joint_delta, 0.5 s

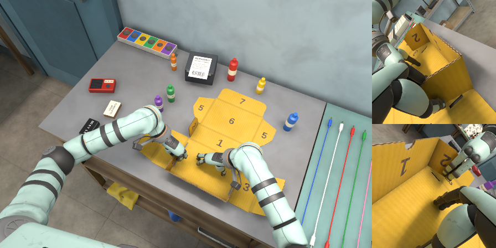R joints 60 28 -48 77 103 -78 -23, 517 -11 14, 1 2 -100, 1 100 2, 81, tips 13 -5 103, 18 88 105, 2 89 105. L joints 49 40 -36 93 107 -88 -23, 492 109 37, 5 0 -100, 1 100 0, 0, tips 12 -33 104, 18 -43 105, 4 -45 106. Torso joints 235. Base. Camera 166 -96 903, 46 24 -86, 44 -90 -1

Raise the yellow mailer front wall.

R500497495493500496498497t500502501i500500501m504496501 L499486495472492505484500t503489496i500505498m500508496 B500500500
